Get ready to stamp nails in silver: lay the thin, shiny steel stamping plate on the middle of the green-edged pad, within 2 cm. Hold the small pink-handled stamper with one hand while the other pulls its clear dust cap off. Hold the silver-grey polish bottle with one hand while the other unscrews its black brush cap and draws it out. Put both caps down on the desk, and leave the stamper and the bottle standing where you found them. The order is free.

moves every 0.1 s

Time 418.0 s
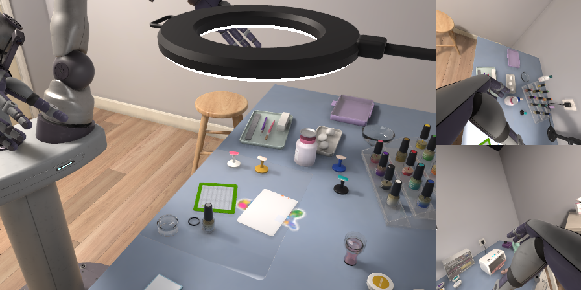C532 R427583397582550472487468406106t516488636i528615637m505616638r482616634 L522573496557539428461436434106t517512636i528385637m505384638r482384634

hold
Lm500501500
Lm500519500r501510502
Lm500542495r504541499
Lm500564476r506569479
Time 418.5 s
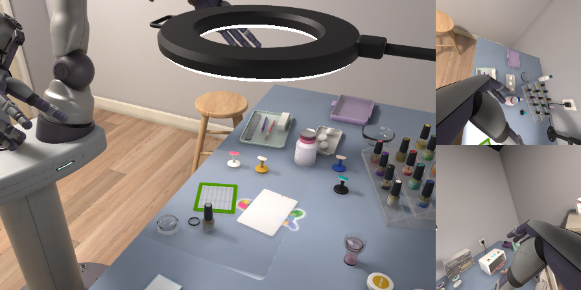C532 R427583397582550472487468406106t516488636i528615637m505616638r482616634 L522573496557539428461436434095t516512636i528385637m506416636r485413635

Li500501500m500558461r505567459
Lr503539464
Lm500512483r501514480
Lm500503495r500505490
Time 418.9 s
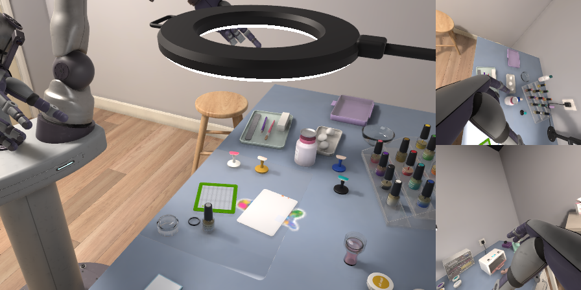C532 R427583397582550472487468406106t516488636i528615637m505616638r482616634 L522573496557539428461436434071t517512636i528386637m506463600r489467596

Li500501500r500503491
L501504497502503501500t500495501i499508501
L503511492504507502500r500501497
L506517487505511502500t500495501
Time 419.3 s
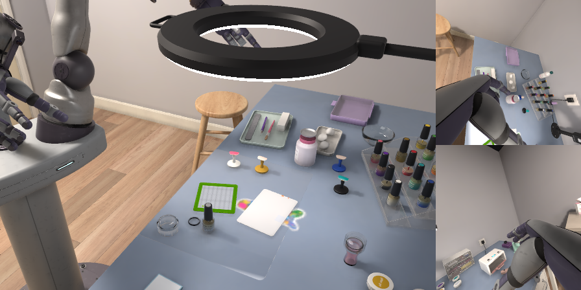C532 R427583397582550472487468406106t516488636i528615637m506616638r482616634 L522576494551543425457438435063t517508637i528393638m505464599r489469588

L507521483507515502500t500495501i500504501m500500499
L507524482508517502500t500487502i499511502m500501496r500501496
L507525481507517502500t500498500i500501500m500500499r500500499
L508525481507516502500t500494501i500506500m500501498r500501498
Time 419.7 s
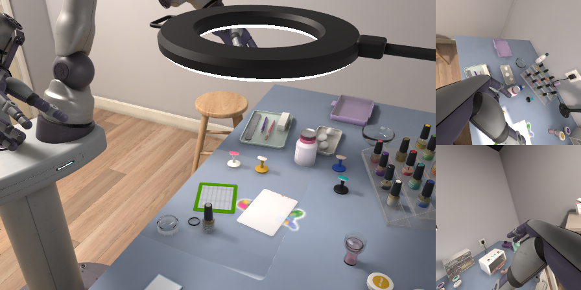C532 R427583397582550472487468406106t516488636i528615637m506616638r482616634 L525587485530553420443443441052t517500638i527399639m505464597r489470586

L508525480507517501500t500488501i499513500m500502495r500501495
L507526479506518499500t500503499i501495499m500499502r500500502
L507527479505518499500t500508498
L508528479505518498500
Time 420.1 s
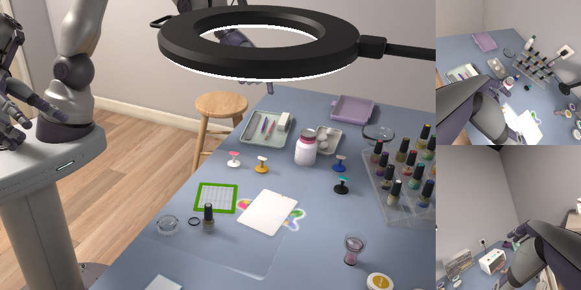C532 R427583397582550472487468406106t516488636i528615637m505616638r482616634 L528599476508560420429448453055t517502637i527396639m505464598r489470587

L507527478505517497500
L506527477505517497500
L506527477505517497500
L506528476504518496500
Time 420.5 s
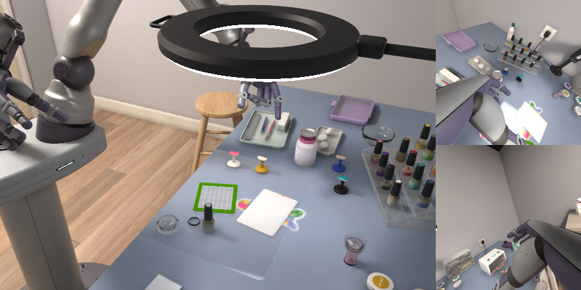C532 R427583397582550472487468406106t516488636i528615637m506616638r482616634 L530612466491565425416454470058t517504637i527395638m506463598r489470588

L506527475504518495500
L506526475504517494500
L505526474503517494500
L504526475503517494500
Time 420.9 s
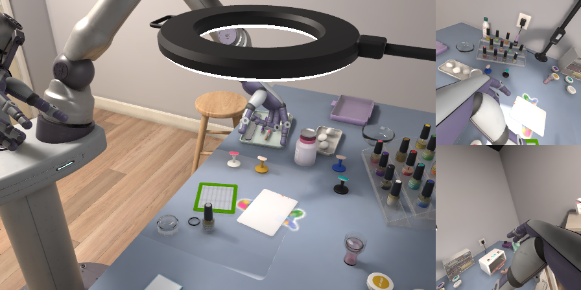C532 R427583397582550472487468406106t516488636i528615637m505616638r482616634 L532624455477571433408463492058t517504637i527395638m505463598r489470588

L504526475502517494500
L504526474502517493500
L504526474501517492500
L503526474500517491500
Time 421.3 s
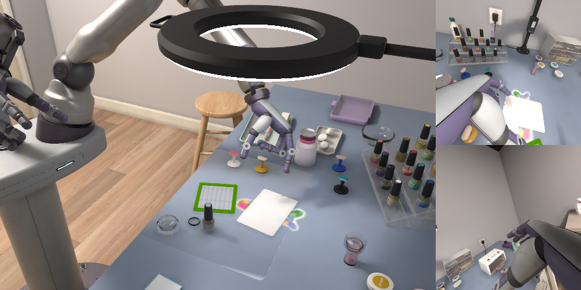C532 R427583397582550472487468406106t516488636i528615637m506616638r482616634 L533635443469575442405473516058t517504637i527395638m505463598r489470588

L504527474500516491500
L504526474500515490500
L503526474500515490500
L502522478499513491500
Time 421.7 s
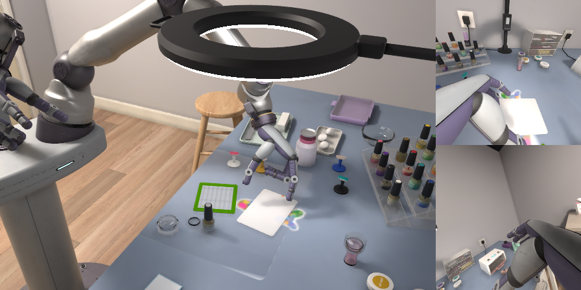C532 R427583397582550472487468406106t516488636i528615637m505616638r482616634 L535647432468580450408486537058t517504637i527395638m506463598r489470588

L502520481499511491500
L502512488499507494500
hold
hold
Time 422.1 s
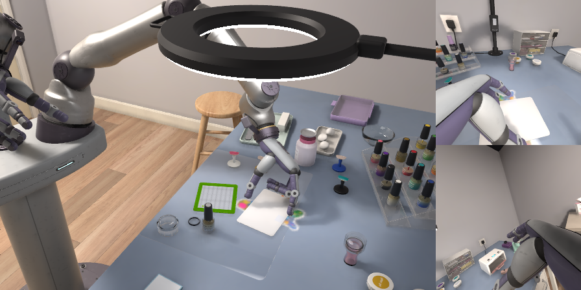C532 R427583397582550472487468406106t516488636i528615637m506616638r482616634 L536651428469582452411493545058t517504637i527395638m505463598r489470588

L500500501
hold
L500502500500501500500
L500504500
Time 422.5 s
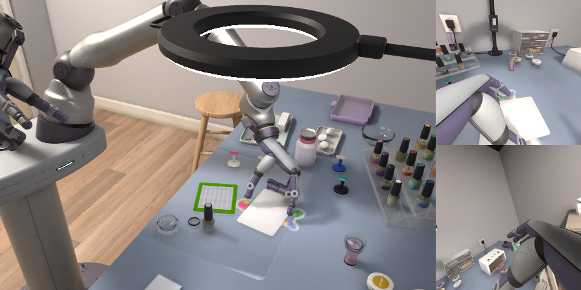C532 R427583397582550472487468406106t516488636i528615637m505616638r482616634 L536652428469582452412493546058t517504637i527395638m506463598r489470588

L501505500500501500500
L501505500500501500500
L501506500500501500500
L500506500
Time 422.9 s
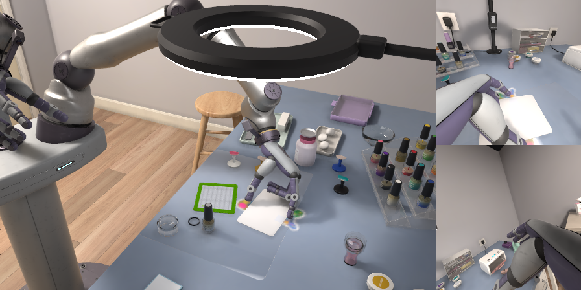C532 R427583397582550472487468406106t516488636i528615637m506616638r482616634 L536655428468582452412493547058t517504637i527395638m506463598r489470588

L500505499
L500505499
L500507500
L499500500
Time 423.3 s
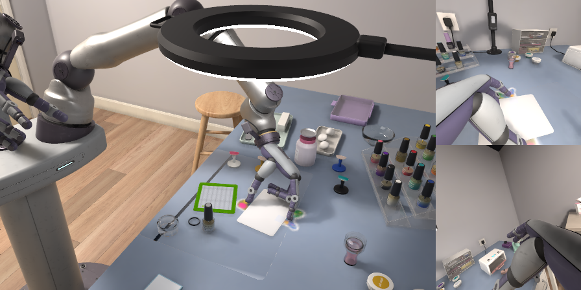C532 R427583397582550472487468406106t516488636i528615637m506616638r482616634 L536655428469582452412494547058t517504637i527396638m506463598r489470588

Li500498500
hold
hold
L500500500
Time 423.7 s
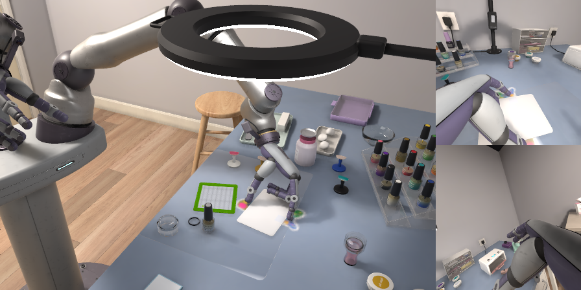C532 R427583397582550472487468406106t516488636i528615637m506616638r482616634 L536655428468582452412493547058t517504637i527394638m505463598r489470588

hold
hold
L500501500500500499500
L500502500t500494500i500504500
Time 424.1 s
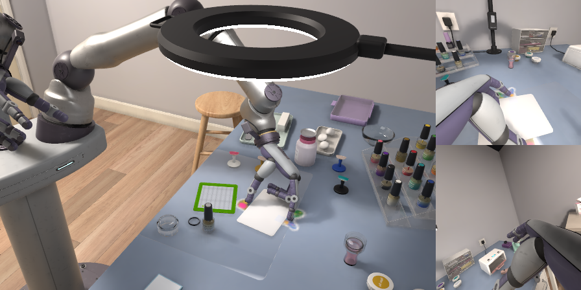C532 R427583397582550472487468406106t516488636i528615637m505616638r482616634 L536655428469582452412494547058t517504637i527394638m506463598r489470588

Lt500489500i499510500
Lt500487500i500499500
Lt499498501i500503501
L499502500t499496501i500507501m500501498r500500498
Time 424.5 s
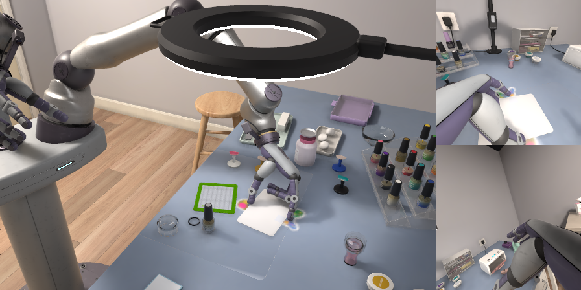C532 R427583397582550472487468406106t516488636i528615637m506616638r482616634 L536655428468582452412494547052t518497637i527395638m505463598r489470588

Lt499493501i499512501m500502495r500502495
L499502500t499491500i499512501m500502495
Lm500502495r500501495
Lm500502495r500501495
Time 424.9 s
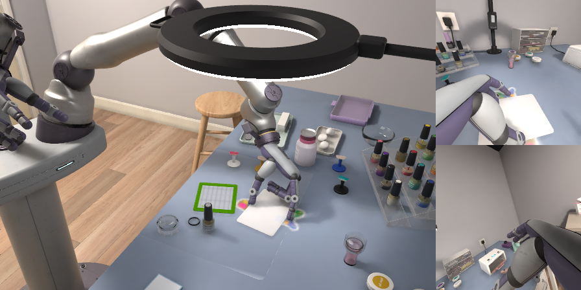C532 R427583397582550472487468406106t516488636i528615637m506616638r482616634 L536655428468582452412494547048t518495637i527395638m505466592r489471582

Lm500502495r500501495
Lm500502495r500501495
L500500500m500501495r500501495
L499499500m500501495r500501495
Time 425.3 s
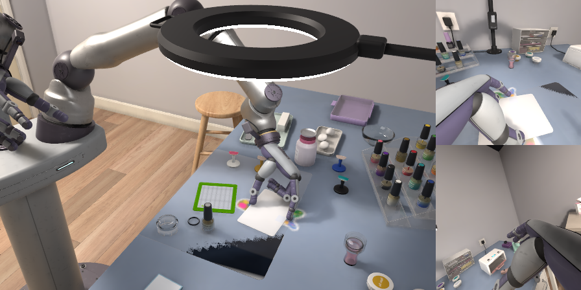C532 R427583397582550472487468406106t516488636i528615637m505616638r482616634 L536655428468582452412494547043t518492637i527398639m505468586r489473576

L497499501499501499500m500501495r500500496
L496499502t499499500i500505500m500501495r500500496
L496500503t499498500i500506500m500500496r500499498
L498502502t499501500i500500499m500499499r500499499
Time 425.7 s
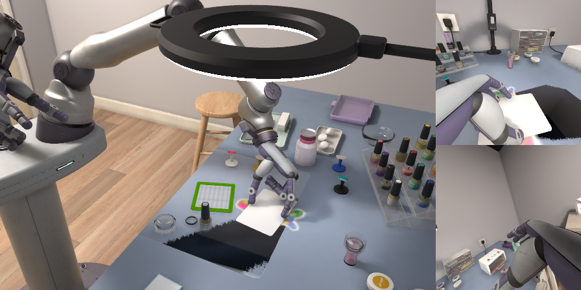C532 R427583397582550472487468406106t516488636i528615637m505616638r482616634 L535655429469582452412495548037t518490637i527404639m506469580r489473571

Lt499504499i500498499m500498507r500499505
L500502500m500498511r500499509
Lt498505500i500499500m500496516r500497515
Lt497508500i500498500r500498511
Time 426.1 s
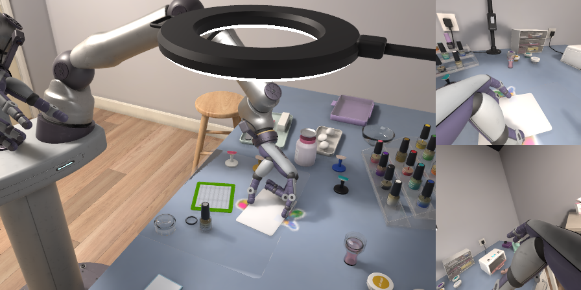C532 R427583397582550472487468406106t516488636i528615637m505616638r482616634 L535655429469582452412495548042t518492637i527403638m505465594r489470584

Lt497508500r500498507
Lt497508499i500498500
Li500498500
L500500500t497504499m500500501
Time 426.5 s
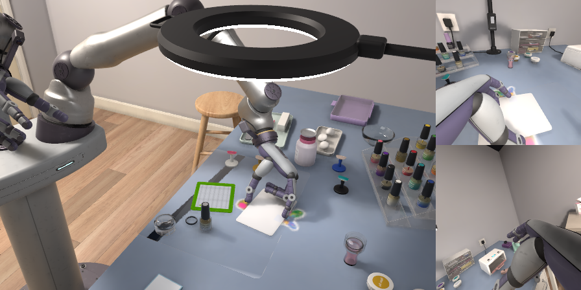C532 R427583397582550472487468406106t516488636i528615637m505616638r482616634 L535655429469582452412495548051t517500636i527401638m506464598r489469588

hold
Lt498500500
Li500501500
Lt499498501
hold
L500501500t499497501
Lt500496500i500504500
Lt500491500i499505500
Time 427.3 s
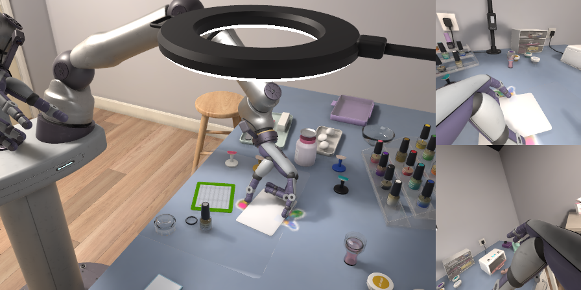C532 R427583397582550472487468406106t516488636i528615637m505616638r482616634 L535655429468582452412494548050t516499637i527402638m505464599r489469588

Lt500489500i499505500
Lt500495500i499506500
Lt500495500
Lt500495500
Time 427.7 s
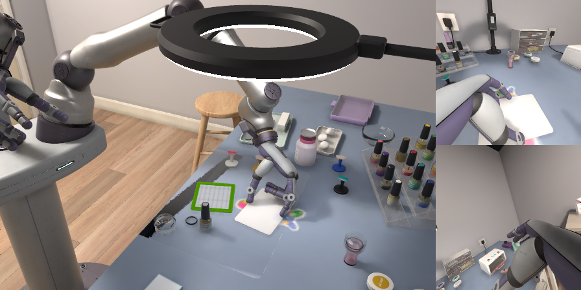C532 R427583397582550472487468406106t516488636i528615637m505616638r482616634 L535655429469582452412495548042t517495637i526407638m505464599r489469588

Lt499495500
L500502500t499495500
Lt499496500i500504500m500500499
Lt499492500i499508500m500501496r500501496
Lt499488500i499512499m500502495r500502495
Lm500502495r500501495
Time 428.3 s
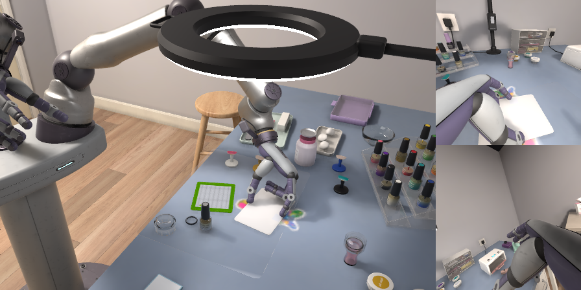C532 R427583397582550472487468406106t516488636i528615637m505616638r482616634 L535655429469582452412495548041t518494637i526408638m506465594r489471584

L500501500m500502495r500501495
Lm500502495r500501495
Lm500502495r500501495
Lm500501495r500501495
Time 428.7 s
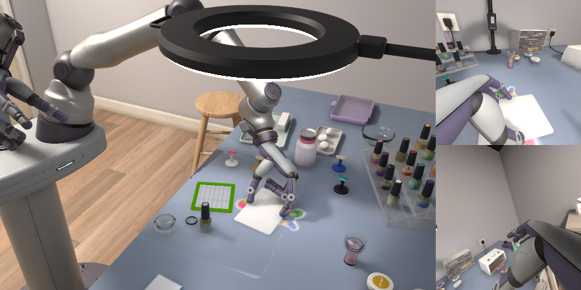C532 R427583397582550472487468406106t516488636i528615637m505616638r482616634 L535655429469582452412495548040t517494637i526408638m506468588r489472578

Lm500501495r500501495
L499499500m500501495r500500495
L497495501m500501495r500500495
L493491503500499500500
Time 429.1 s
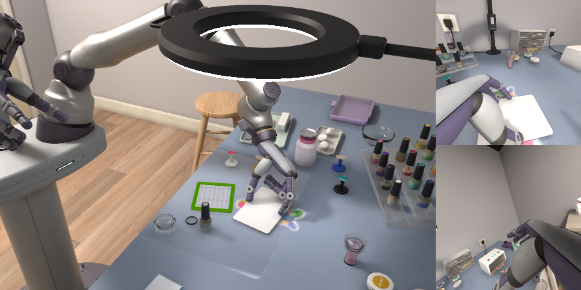C532 R427583397582550472487468406106t516488636i528615637m506616638r482616634 L534654429469582452412495548039t515494637i526408638m505469582r489472571

L482492508500496500500m500500497
L472496513500494500500
L468498515500493500500m500499498
L468499515500494501500
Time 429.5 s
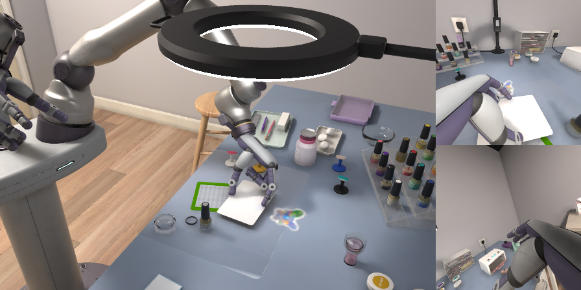C532 R427583397582550472487468406106t516488636i528615637m505616638r482616634 L522652434474582449408495539039t515494637i526408638m506468579r489472570

L470500513500495501500
L474500511500495500500
L475500510499495500500
L476500509499496501500
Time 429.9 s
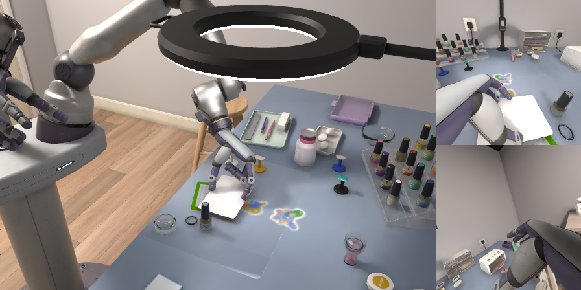C532 R427583397582550472487468406106t516488636i528615637m506616638r482616634 L511652439478582447405495531039t515494637i526408638m506468579r489472570

L479501509499496501500
L482502508500496500500
L487506506
L492508503500499500500
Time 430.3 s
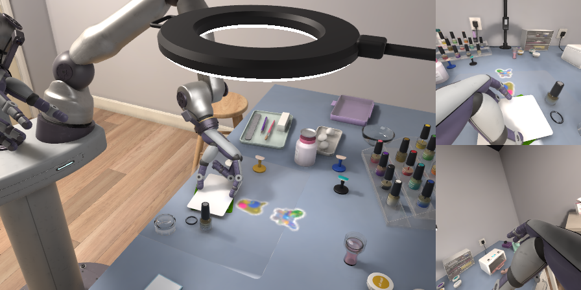C532 R427583397582550472487468406106t516488636i528615637m506616638r482616634 L504654442480582446404494527039t515494637i526408638m506468579r489472570

L497506501
hold
L500500500
hold
Lt502489500
Lt502493500i500505500m500500505r500500505
